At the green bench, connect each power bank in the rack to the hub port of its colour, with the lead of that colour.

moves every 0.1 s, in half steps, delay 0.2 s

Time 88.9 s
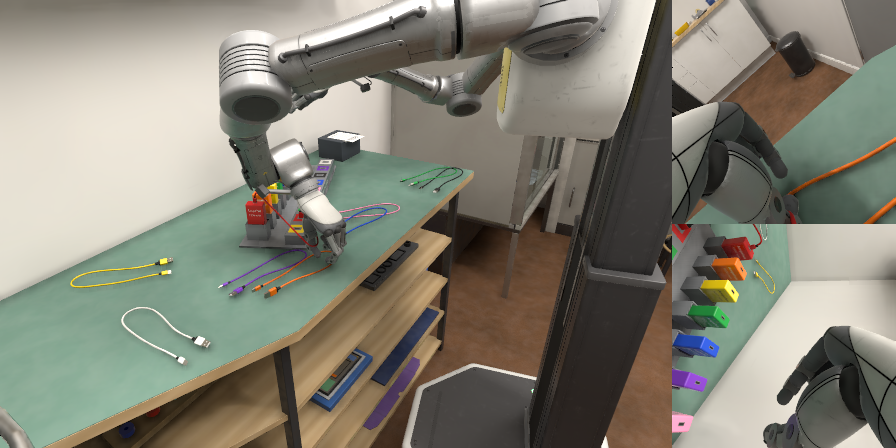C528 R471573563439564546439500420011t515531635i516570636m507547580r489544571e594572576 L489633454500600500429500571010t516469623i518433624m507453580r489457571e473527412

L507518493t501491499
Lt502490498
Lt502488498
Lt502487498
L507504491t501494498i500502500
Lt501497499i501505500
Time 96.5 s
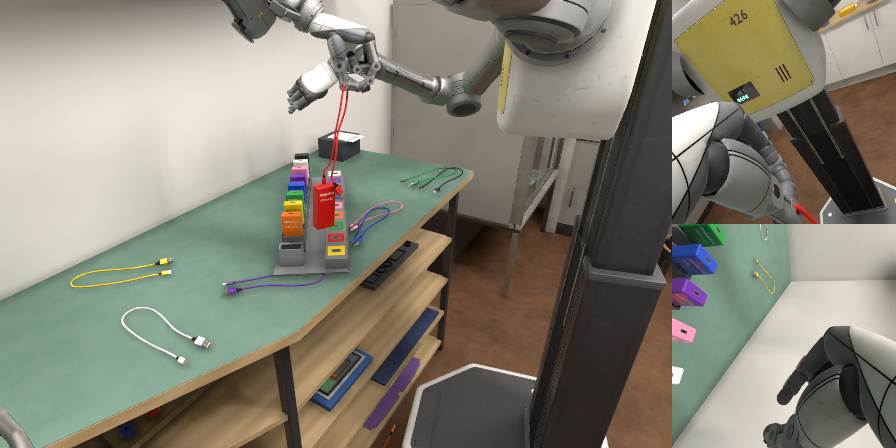C528 R471573563439564546440500420011t515531635i516570636m507547580r489544571e594572576 L512542461519597488402520505000t519455623i520446623m507452574r489456566e473477391

Lt505468480m500500497r500499497
Lt505468480m500500497
Lt505468481m500499497r500499498
Lt505468481r500499499
Lt505468481
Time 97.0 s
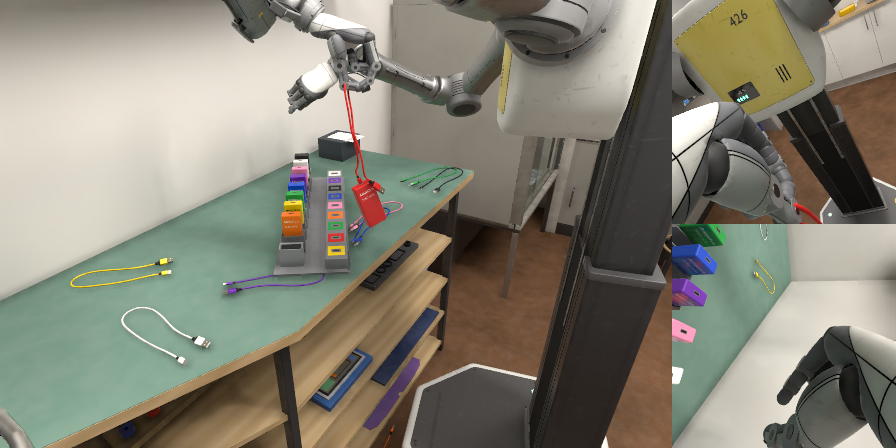C528 R471573563439564546440500420011t515531635i516570636m507547580r489544571e594572576 L512542461519597488402520505000t519455623i520446623m507452569r489454561e473477391

Lt505468481
Lt505468480
Lt505468480
Lt505468481
Lt505468481
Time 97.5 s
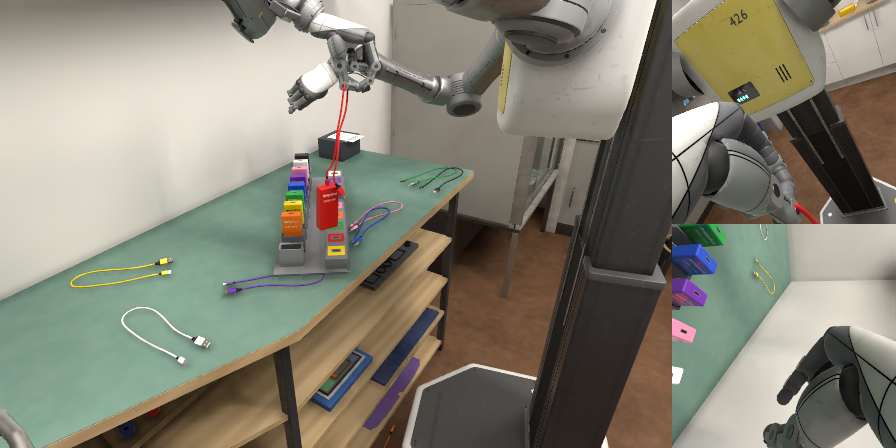C528 R471573563439564546440500420011t515531635i516570636m507547580r489544571e594572576 L512542461519597488402520505000t519455623i520446623m507451568r489454560e473477391

Lt505468481
Lt505468481
Lt505468480
Lt505468480
Lt505468481
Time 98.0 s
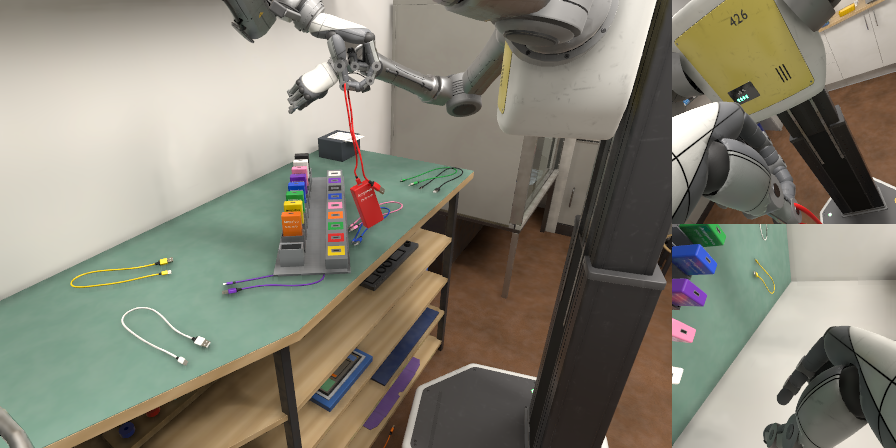C528 R471573563439564546440500420011t515531635i516570636m507547580r489544571e594572576 L512542461519597488402520505000t519455623i520446623m507451568r489454560e473477391

Lt505468481
Lt505468481
Lt505468480
Lt505468480
Lt505468481
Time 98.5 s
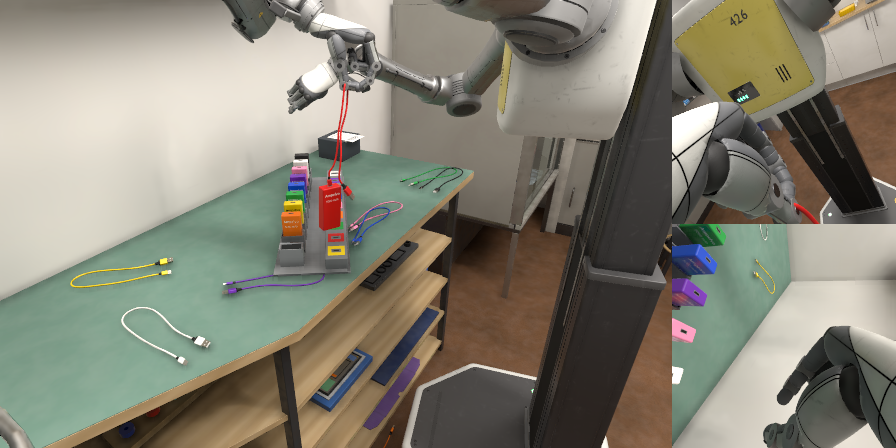C528 R471573563439564546440500420011t515531635i516570636m507547580r489544571e594572576 L512542461519597488402520505000t519455623i520446623m507451568r489454560e473477391

Lt505468481
Lt505468481
Lt505468481
Lt505468480
Lt505468480
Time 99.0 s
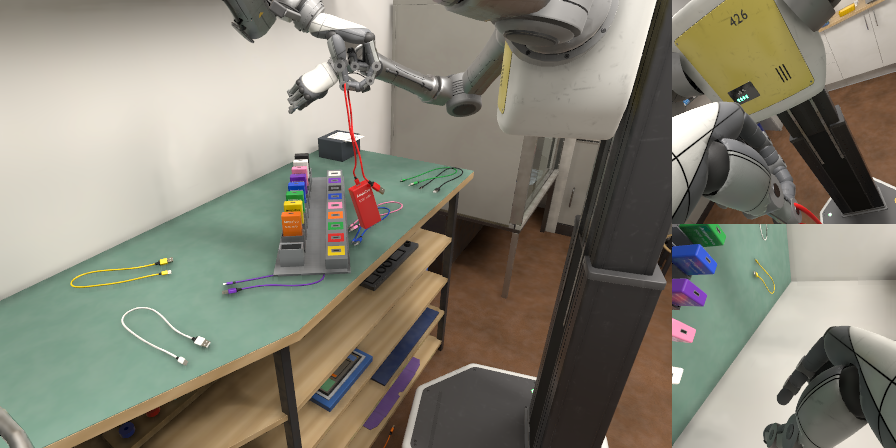C528 R471573563439564546440500420011t515531635i516570636m507547580r489544571e594572576 L512542461519597488402520505000t519455623i520446623m507451568r489454560e473477391

Lt505468481
Lt505468481
Lt505468481
Lt505468480
Lt505468480
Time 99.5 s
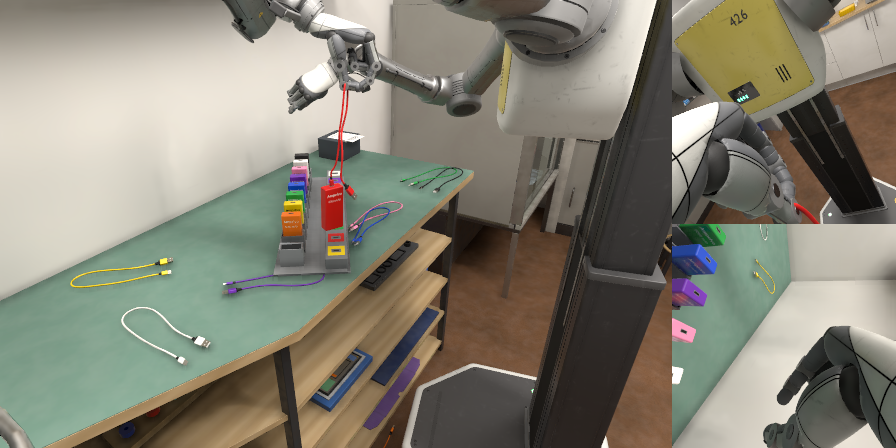C528 R471573563439564546440500420011t515531635i516570636m507547580r489544571e594572576 L512542461519597488402520505000t519455623i520446623m507451568r489454560e473477391

Lt505468481
Lt505468481
Lt505468481
Lt505468480
Lt505468480
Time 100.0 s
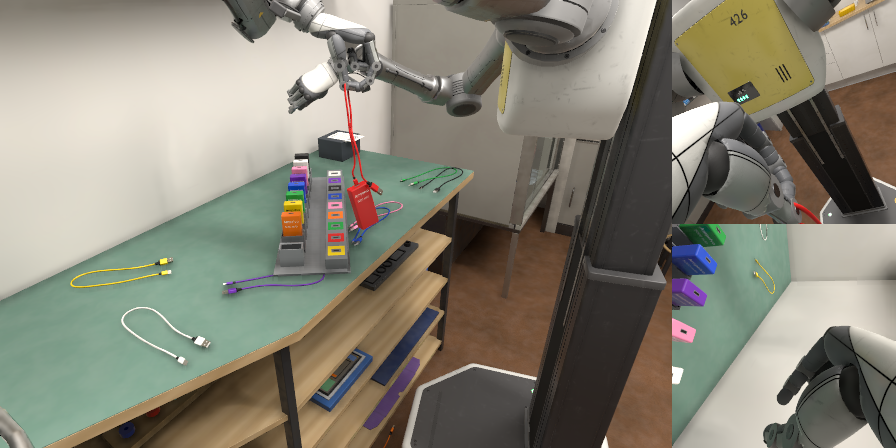C528 R471573563439564546440500420011t515531635i516570636m507547580r489544571e594572576 L512542461519597488402520505000t519455623i520446623m507451568r489454560e473477391

Lt505468481
Lt505468481
Lt505468481
Lt505468480
Lt505468480
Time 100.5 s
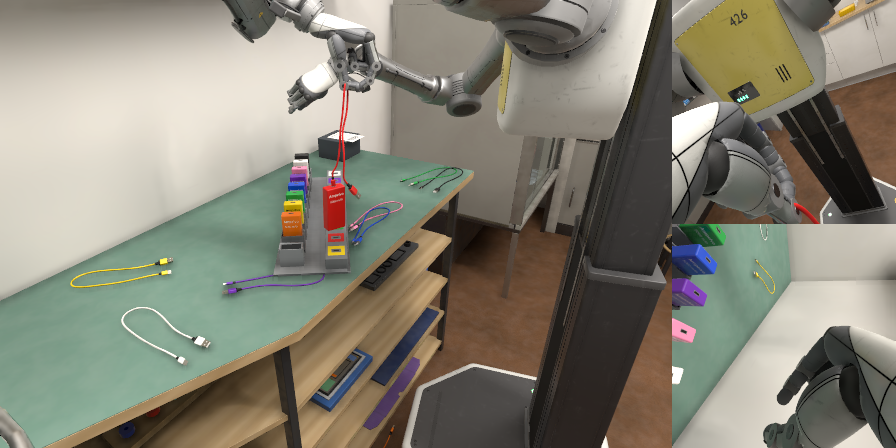C528 R471573563439564546440500420011t515531635i516570636m507547580r489544571e594572576 L512542461519597488402520505000t519455623i520446623m507451568r489454560e473477391

Lt505468481
Lt505468481
Lt505468481
Lt505468480
Lt505468480
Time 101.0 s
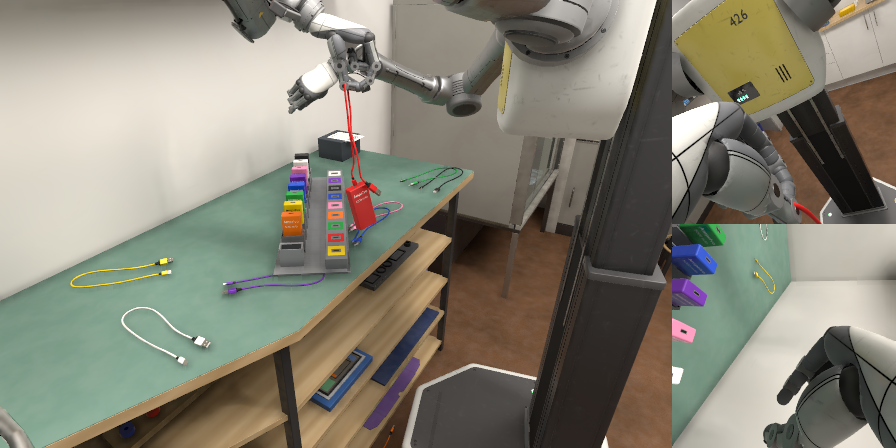C528 R471573563439564546440500420011t515531635i516570636m507547580r489544571e594572576 L512542461519597488402520505000t519455623i520446623m507451568r489454560e473477391

Lt505468481
Lt505468481
Lt505468481
Lt505468480
Lt505468480
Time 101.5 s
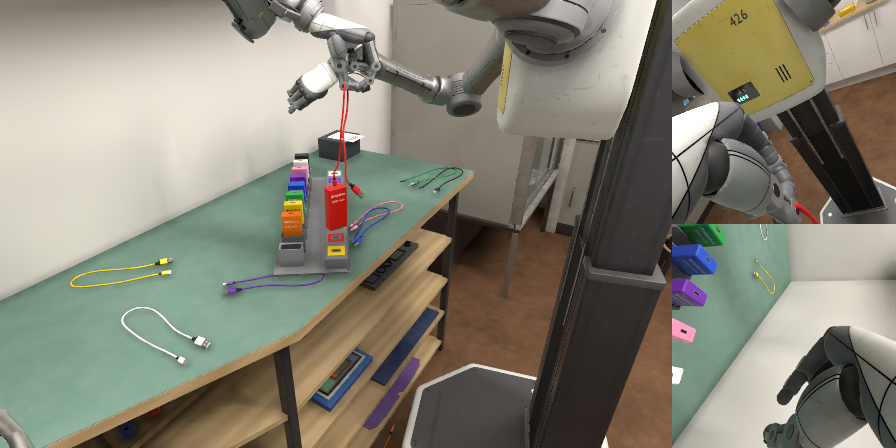C528 R471573563439564546440500420011t515531635i516570636m507547580r489544571e594572576 L512542461519597488402520505000t519455623i520446623m507451568r489454560e473477391

Lt505468481
Lt505468481
Lt505468481
Lt505468480
Lt505468480
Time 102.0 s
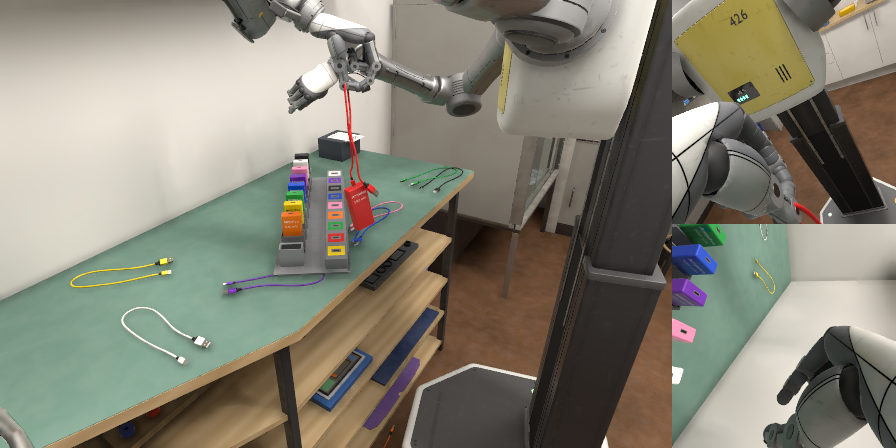C528 R471573563439564546440500420011t515531635i516570636m507547580r489544571e594572576 L512542461519597488402520505000t519455623i520446623m507451568r489454560e473477391

Lt505468481
Lt505468481
Lt505468481
Lt505468480
Lt505468480
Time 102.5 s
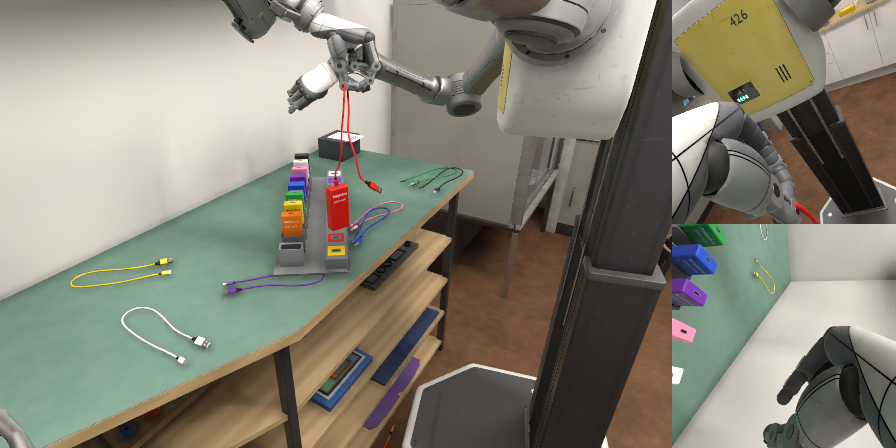C528 R471573563439564546440500420011t515531635i516570636m507547580r489544571e594572576 L512542461519597488402520505000t519455623i520446623m507451568r489454560e473477391

Lt505468481
Lt505468481
Lt505468481
Lt505468480
Lt505468480
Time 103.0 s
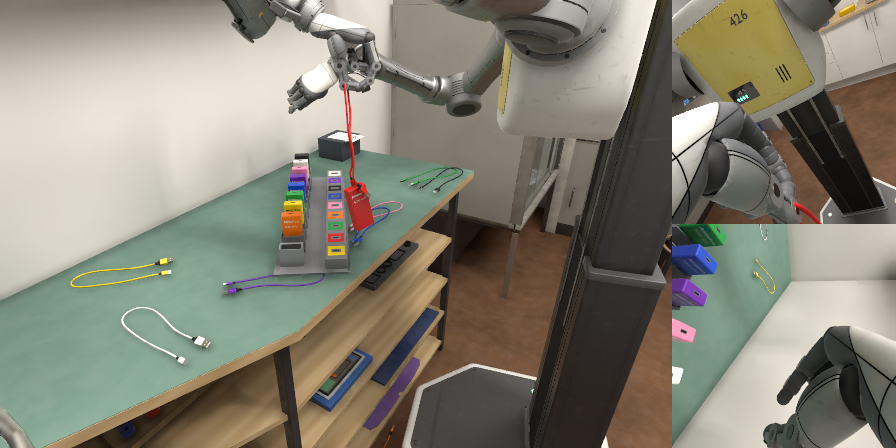C528 R471573563439564546440500420011t515531635i516570636m507547580r489544571e594572576 L512542461519597488402520505000t519455623i520446623m507451568r489454560e473477391

Lt505468481
Lt505468481
Lt505468481
Lt505468480
Lt505468480
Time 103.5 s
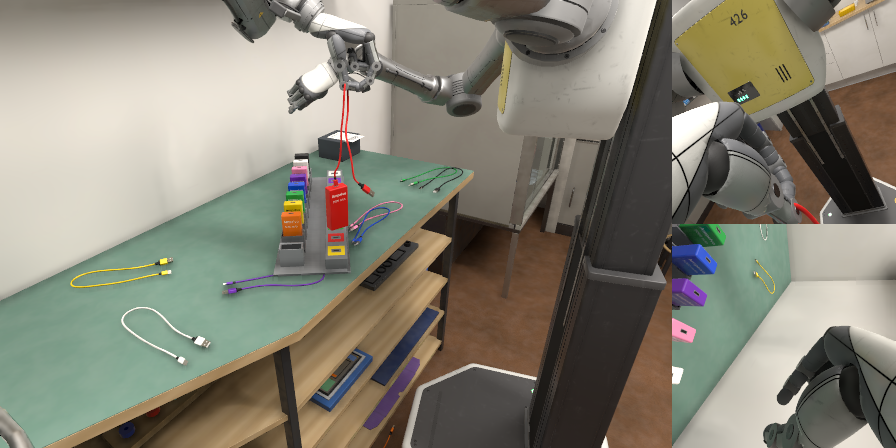C528 R471573563439564546440500420011t515531635i516570636m507547580r489544571e594572576 L512542461519597488402520505000t519455623i520446623m507451568r489454560e473477391

Lt505468481
Lt505468481
Lt505468481
Lt505468480
Lt505468480
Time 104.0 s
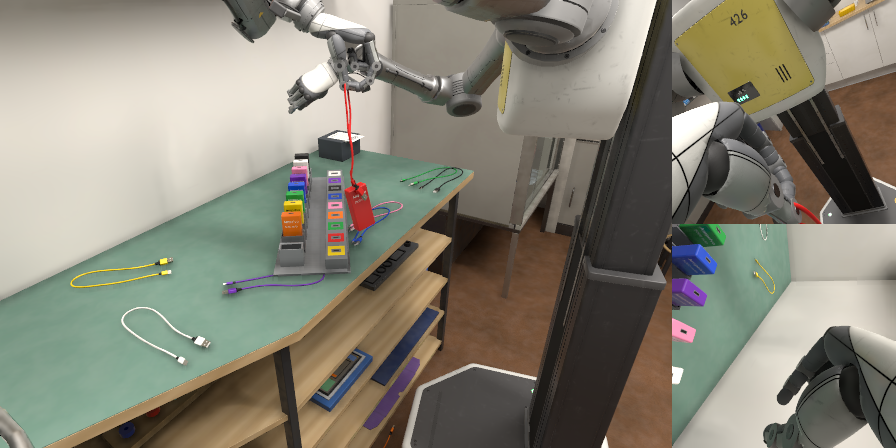C528 R471573563439564546440500420011t515531635i516570636m507547580r489544571e594572576 L512542461519597488402520505000t519455623i520446623m507451568r489454560e473477391

Lt505468481
Lt505468481
Lt505468481
Lt505468480
Lt505468480
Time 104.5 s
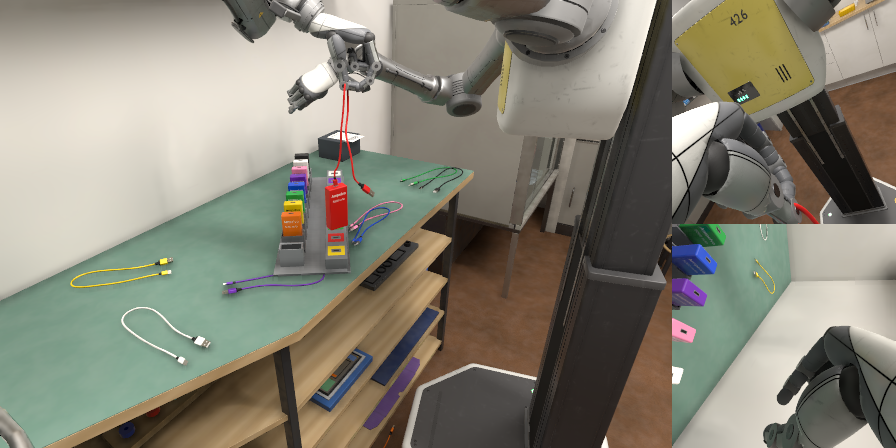C528 R471573563439564546440500420011t515531635i516570636m507547580r489544571e594572576 L512542461519597488402520505000t519455623i520446623m507451568r489454560e473477391

Lt505468481
Lt505468481
Lt505468481
Lt505468480
Lt505468480
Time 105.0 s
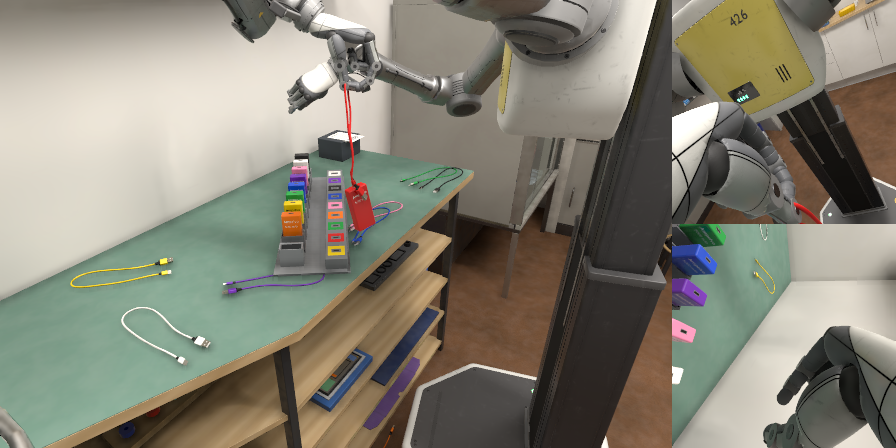C528 R471573563439564546440500420011t515531635i516570636m507547580r489544571e594572576 L512542461519597488402520505000t519455623i520446623m507451568r489454560e473477391

Lt505468481
Lt505468481
Lt505468481
Lt505468480
Lt505468480
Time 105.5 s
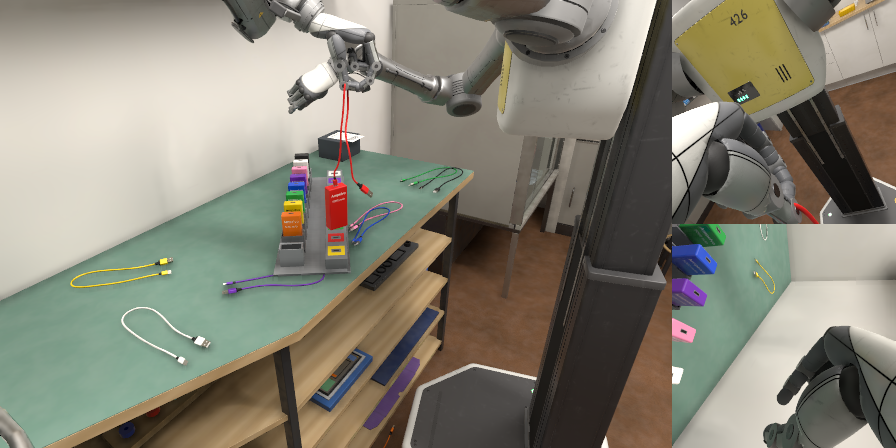C528 R471573563439564546440500420011t515531635i516570636m507547580r489544571e594572576 L512542461519597488402520505000t519455623i520446623m507451568r489454560e473477391

Lt505468481
Lt505468481
Lt505468481
Lt505468480
Lt505468480
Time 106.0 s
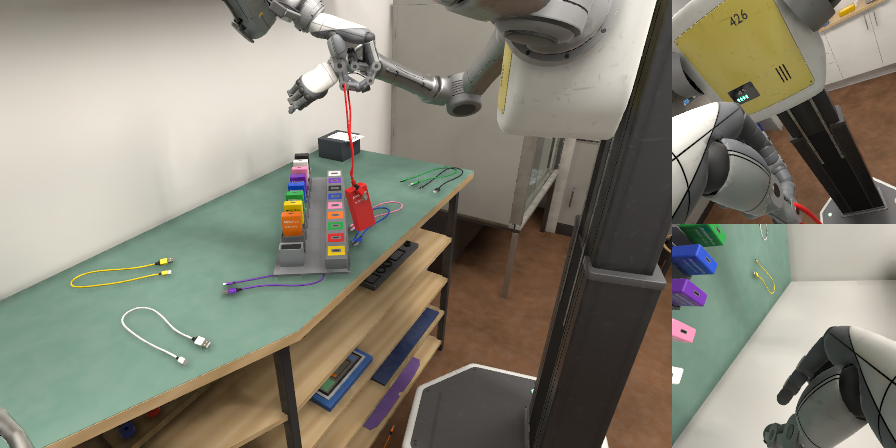C528 R471573563439564546440500420011t515531635i516570636m507547580r489544571e594572576 L512542461519597488402520505000t519455623i520446623m507451568r489454560e473477391

Lt505468481
Lt505468481
Lt505468481
Lt505468480
Lt505468480
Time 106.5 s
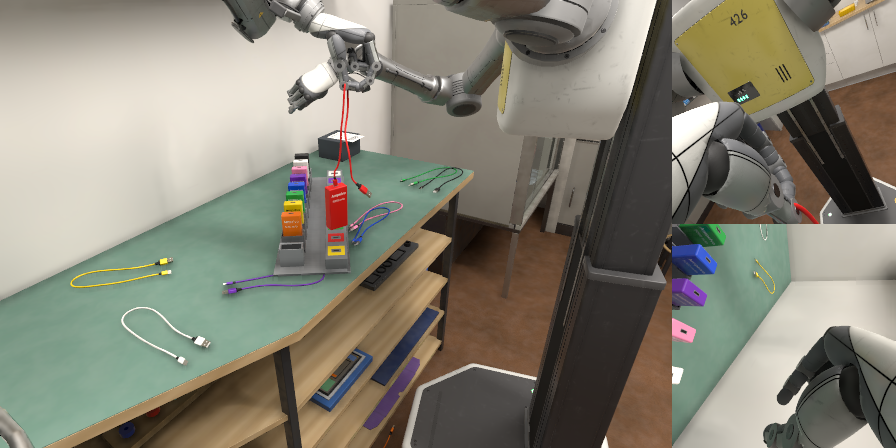C528 R471573563439564546440500420011t515531635i516570636m507547580r489544571e594572576 L512542461519597488402520505000t519455623i520446623m507451568r489454560e473477391

Lt505468481
Lt505468481
Lt505468481
Lt505468480
Lt505468480
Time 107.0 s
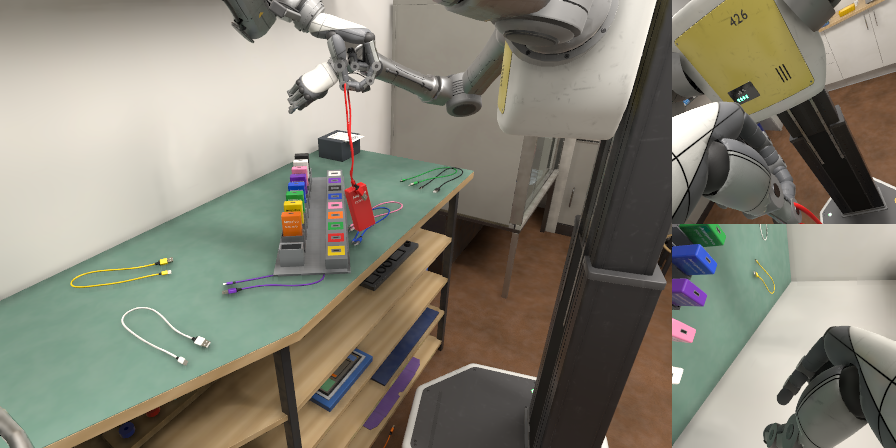C528 R471573563439564546440500420011t515531635i516570636m507547580r489544571e594572576 L512542461519597488402520505000t519455623i520446623m507451568r489454560e473477391

Lt505468481
Lt505468481
Lt505468481
Lt505468480
Lt505468480
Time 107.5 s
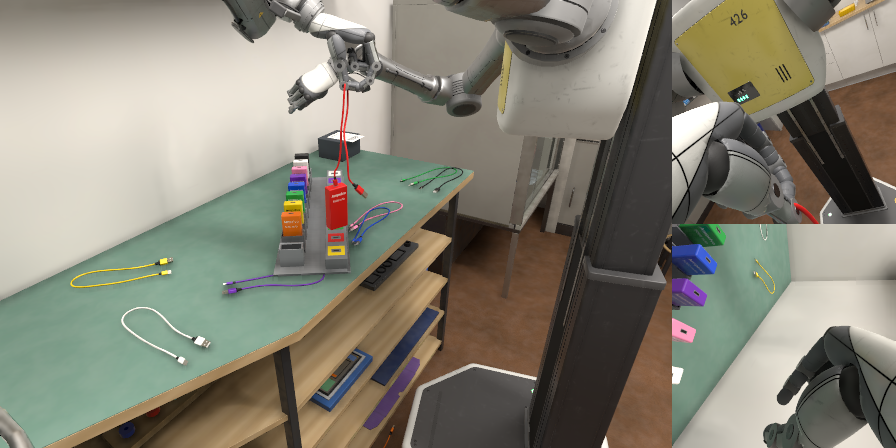C528 R471573563439564546440500420011t515531635i516570636m507547580r489544571e594572576 L512542461519597488402520505000t519455623i520446623m507451568r489454560e473477391

Lt505468481
Lt505468481
Lt505468481
Lt505468480
Lt505468480
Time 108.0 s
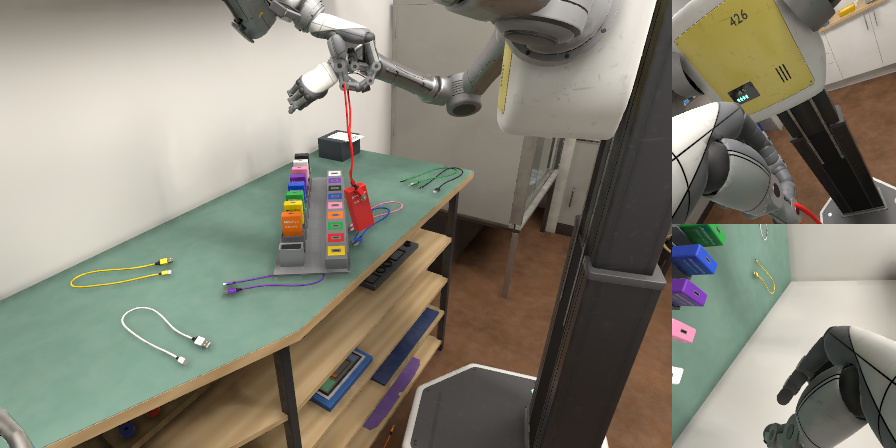C528 R471573563439564546440500420011t515531635i516570636m507547580r489544571e594572576 L512542461519597488402520505000t519455623i520446623m507451568r489454560e473477391

Lt505468481
Lt505468481
Lt505468481
Lt505468480
Lt505468480
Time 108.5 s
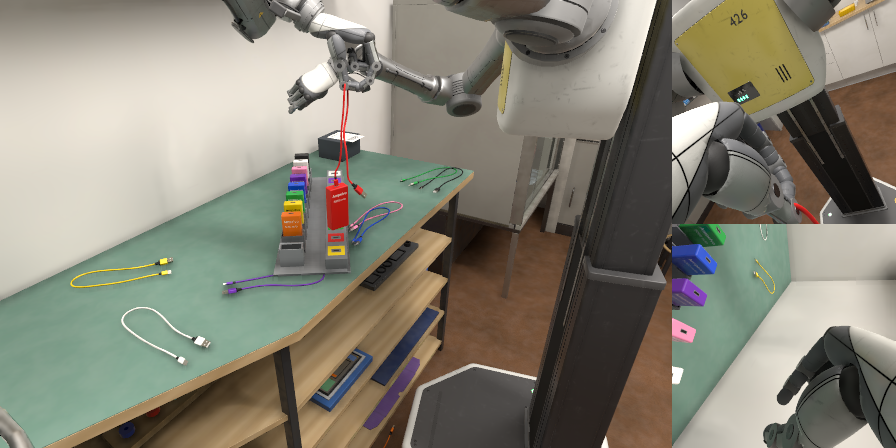C528 R471573563439564546440500420011t515531635i516570636m507547580r489544571e594572576 L512542461519597488402520505000t519455623i520446623m507451568r489454560e473477391

Lt505468481
Lt505468481
Lt505468481
Lt505468480
Lt505468480
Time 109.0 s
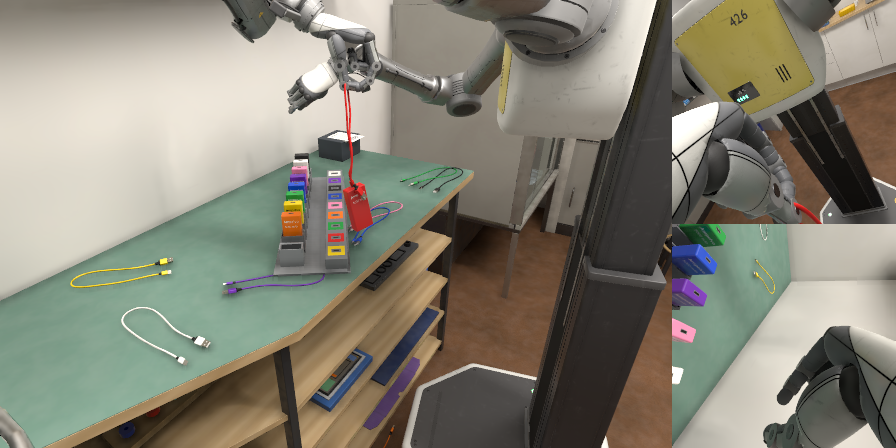C528 R471573563439564546440500420011t515531635i516570636m507547580r489544571e594572576 L512542461519597488402520505000t519455623i520446623m507451568r489454560e473477391

Lt505468481
Lt505468481
Lt505468481
Lt505468480
Lt505468480
